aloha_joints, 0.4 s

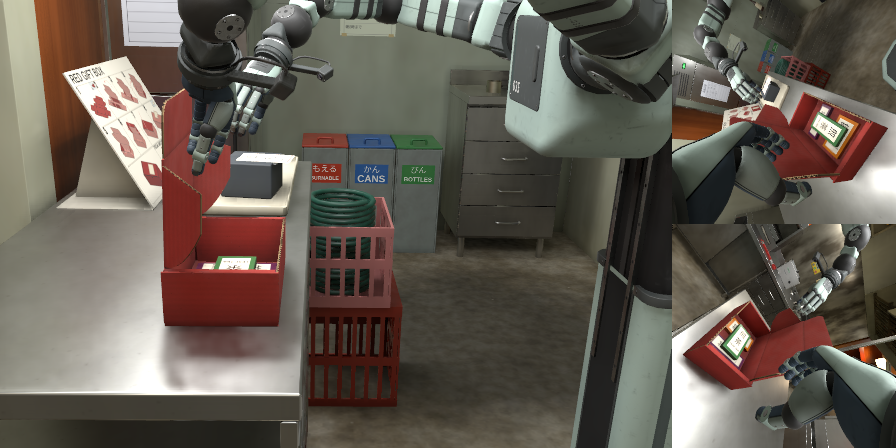R joints 104 47 80 104 39 -8 -106, 543 -90 1055, 31 8 -95, 24 96 16, 50, tips 13 8 105, 17 71 106, 3 70 105, -10 71 102. L joints 122 45 54 84 38 -42 -131, 562 211 1071, 28 -2 -96, 5 100 0, 50, tips 13 -9 104, 18 -70 105, 3 -73 105, -10 -71 102. Torso joints 776. Base. Camera 435 972 1244, -3 -95 -31, -100 3 2
[2.137, 0.787, 0.946, 1.466, 0.667, -0.736, -2.281, 0.62, 0.013, -0.009, 0.104, 0.018, -0.070, 0.105, 0.003, -0.073, 0.105, -0.010, -0.071, 0.102, 1.817, 0.823, 1.403, 1.808, 0.678, -0.140, -1.857, 0.62, 0.013, 0.008, 0.105, 0.017, 0.071, 0.106, 0.003, 0.070, 0.105, -0.010, 0.071, 0.102, 0.776, 0.000, 0.000, 0.000]

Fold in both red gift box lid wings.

[2.102, 0.742, 0.993, 1.422, 0.683, -0.731, -2.272, 0.62, 0.013, -0.008, 0.104, 0.018, -0.070, 0.105, 0.003, -0.071, 0.105, -0.010, -0.072, 0.102, 1.915, 0.579, 1.356, 1.581, 0.797, -0.329, -1.968, 0.63, 0.013, 0.008, 0.105, 0.017, 0.070, 0.106, 0.003, 0.071, 0.105, -0.010, 0.072, 0.102, 0.775, 0.000, 0.000, 0.000]
